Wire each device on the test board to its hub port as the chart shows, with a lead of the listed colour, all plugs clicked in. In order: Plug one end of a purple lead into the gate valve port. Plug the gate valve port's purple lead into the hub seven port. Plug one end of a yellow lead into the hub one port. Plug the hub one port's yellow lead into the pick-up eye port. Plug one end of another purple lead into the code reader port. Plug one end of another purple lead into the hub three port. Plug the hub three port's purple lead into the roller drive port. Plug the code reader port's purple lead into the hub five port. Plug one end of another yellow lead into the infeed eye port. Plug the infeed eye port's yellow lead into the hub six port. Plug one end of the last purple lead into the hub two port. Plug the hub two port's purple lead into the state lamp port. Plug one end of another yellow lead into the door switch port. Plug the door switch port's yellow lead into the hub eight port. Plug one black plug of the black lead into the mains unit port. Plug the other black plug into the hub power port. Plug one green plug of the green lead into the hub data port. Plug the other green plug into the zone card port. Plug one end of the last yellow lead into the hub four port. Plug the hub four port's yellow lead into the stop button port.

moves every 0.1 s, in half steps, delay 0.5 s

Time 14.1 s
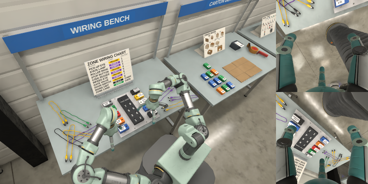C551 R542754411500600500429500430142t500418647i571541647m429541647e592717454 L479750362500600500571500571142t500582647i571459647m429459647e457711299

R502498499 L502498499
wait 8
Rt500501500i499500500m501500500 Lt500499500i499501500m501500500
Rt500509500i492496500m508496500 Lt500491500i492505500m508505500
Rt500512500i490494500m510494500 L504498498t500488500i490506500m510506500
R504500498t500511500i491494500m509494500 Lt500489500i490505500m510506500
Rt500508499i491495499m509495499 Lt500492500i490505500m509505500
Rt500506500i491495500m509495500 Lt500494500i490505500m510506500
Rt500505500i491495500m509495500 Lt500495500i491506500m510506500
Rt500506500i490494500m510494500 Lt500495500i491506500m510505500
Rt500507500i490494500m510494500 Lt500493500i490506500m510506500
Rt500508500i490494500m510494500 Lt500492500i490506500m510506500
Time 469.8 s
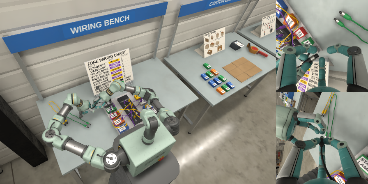C551 R442789445433564463556577531009t500487646i510506646m490507646e549773465 L429800435531593520421537451037t500527632i523487633m477487633e399743354

R611500595494586422500e506414508
R610502593502590426500 Lt500501500
R609504591508592430500i481488487
R602512585511586439500
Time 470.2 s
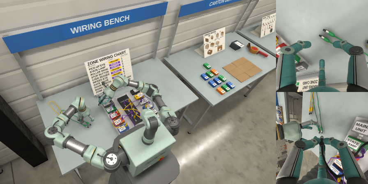C551 R453788455445578470579560511009t500487646i510506646m490507646e553764469 L425815427508600504416509446070t500543646i537479645m463479645e400743358

R590524575514572451500
R569544558511552465500
R549564540509530479500
R531574524t500514492i484490489m517490489
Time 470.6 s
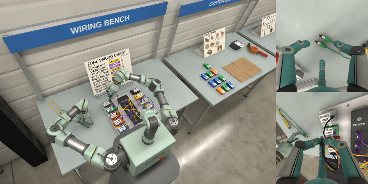C551 R473790472474596486591519464008t500487646i510507646m490507646e556748471 L424818425500600500416500446074t500545647i539478646m461478646e401743360

R520576511t500511494i486491491m514490491
R511564506
R507544501
R504524498m515491491
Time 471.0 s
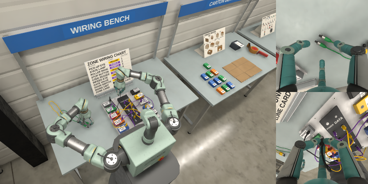C551 R485793483495600497576502434008t500487646i510507646m490507646e557743471 L424818425500600500416500446074t500545647i539478646m461478646e401743360

L501498497
R501502497
hold
hold
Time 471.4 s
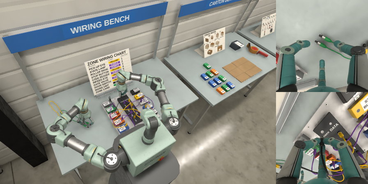C551 R490805486500600499571500430009t500487646i510506646m490506646e559750472 L424819425500600500416500446074t500545647i539478646m461478646e401743360

hold
hold
hold
hold
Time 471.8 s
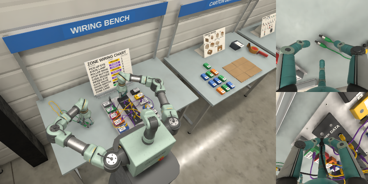C551 R490808486500600500571500430009t500487646i510506646m490506646e559751472 L424819425500600500416500446074t500545647i539478646m461478646e401743360

hold
R501498497
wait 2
L502498495
R501500497 L501502487
R501506497 L500508470500498500500
R503512497 L497518451
R503518497 L494526440
R503522497 L494534438500498500500
R504522498 L496538450
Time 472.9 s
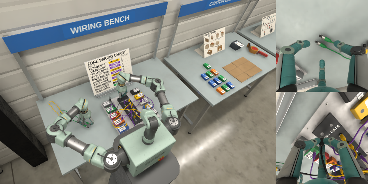C551 R489808486500600500571500430009t500487646i510506646m490506646e559751472 L424819425500600500416500446074t500545647i539478646m461478646e401743360

R502522499 L499540466
R502522499 L500538485
R502522499 L502532495
R504522498 L505522507
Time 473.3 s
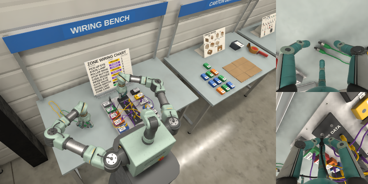C551 R489810486500600499571500430009t500487646i510506646m490506646e559753472 L423822417500600500417500445074t500545647i539478646m461478646e399745353

R504522498t500513494i485491491m516490490 L507512517
R503522497t500514493i483490489m518489488 L508504525
R502522499t500516491i481489487m520488486 L510500528
R502522499t500517491i481488487 L509498527
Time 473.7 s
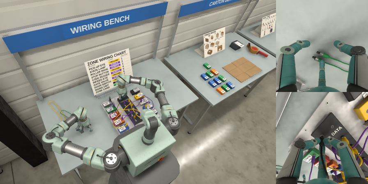C551 R489814486500600500572500430009t500487646i510506646m490506646e559755471 L423828413500600500417500444074t500545647i539478646m461478646e398748350

Ri481488487 L506498519
Rm520487486
hold
hold
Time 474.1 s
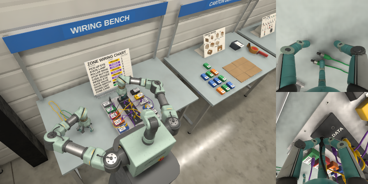C551 R489816486499600500571500430008t500487646i510506646m490506646e559756471 L423830415500600500417500444074t500545647i539478646m461478646e398750353

hold
Lt500493493i492505490m509505490
Lt500489489i488507486m512506486
Lt500488487i489506488m511506488
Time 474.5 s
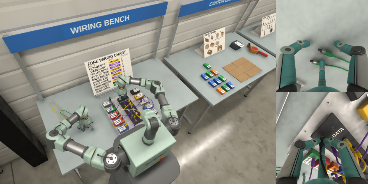C551 R489816486499600500571501430008t500487646i509506645m491506646e559757471 L424830418500600500417500444074t500545647i539478646m461478646e400750356

Lt500490492i491505494m509505494
L502498499i492504498m508504498
Lt500496499i495503500m505503500
Lt500497499i497502500m503502500
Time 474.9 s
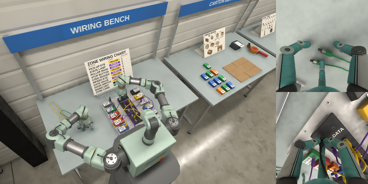C551 R489816486499600500571500430008t500487646i509507645m491506646e559757471 L424830418500600500417500444057t500538641i531482638m469482638e400751356

Lt500500501m500501500
Lt500499499i495503498m505503498
Lt500496500i499500500m501500500
Lt500495498i496502498m505502498
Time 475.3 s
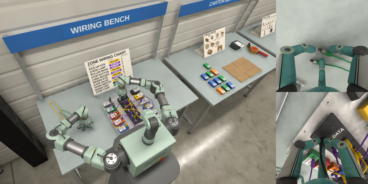C551 R489817486499600500571500430008t500487646i509507645m491506646e559757471 L424830419500600500417500444037t500528633i522487632m478487632e400750356

Lt500497500i502499501m499499501
hold
Li502499501
L503500501
